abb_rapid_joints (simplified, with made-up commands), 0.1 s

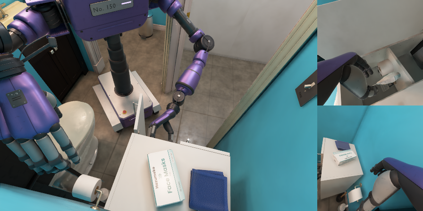R joints 86 54 -46 104 65 -98 38, 805 -461 645, 0 0 -100, 100 0 0, 168, tips 26 -18 216, 37 182 218, 7 183 219, -22 184 213, -49 181 180. L joints 63 26 -88 84 -27 -1 10, 884 -75 186, 87 -35 -34, 37 93 0, 57, tips 26 -40 218, 36 -123 220, 7 -123 219, -22 -124 213, -48 -128 191. Torso joints 346. Camera 1173 -318 1186, -47 32 -82, 52 86 3
T_ROB_R: MoveAbsJ [85.9,54.0,-46.3,104.2,65.0,-97.9,37.9], v10, fine, tool0;
T_ROB_R: g_MoveTo 168.0;
T_ROB_R: Set_thumb [26.1,-18.5,216.2];
T_ROB_R: Set_index [36.9,182.3,218.3];
T_ROB_R: Set_middle [6.9,183.1,219.3];
T_ROB_R: Set_ring [-21.9,183.8,212.8];
T_ROB_R: Set_little [-49.1,180.7,180.0];
T_ROB_L: MoveAbsJ [63.1,25.6,-88.3,83.6,-26.7,-1.2,9.9], v10, fine, tool0;
T_ROB_L: g_MoveTo 57.1;
T_ROB_L: Set_thumb [26.1,-40.1,218.0];
T_ROB_L: Set_index [36.4,-123.5,219.5];
T_ROB_L: Set_middle [6.9,-123.4,219.4];
T_ROB_L: Set_ring [-21.7,-124.1,212.7];
T_ROB_L: Set_little [-48.1,-128.0,191.0];
Set_torso [346.4];

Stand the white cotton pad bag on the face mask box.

T_ROB_R: MoveAbsJ [85.9,54.0,-46.3,104.1,65.1,-98.0,37.9], v10, fine, tool0;
T_ROB_L: MoveAbsJ [63.0,22.7,-87.4,78.9,-26.7,0.5,9.6], v200, fine, tool0;
T_ROB_L: g_MoveTo 57.4;
T_ROB_L: Set_thumb [26.0,-39.8,218.0];
T_ROB_L: Set_index [36.4,-123.6,219.9];
T_ROB_L: Set_middle [6.9,-122.9,219.1];
T_ROB_L: Set_little [-48.1,-128.4,191.0];
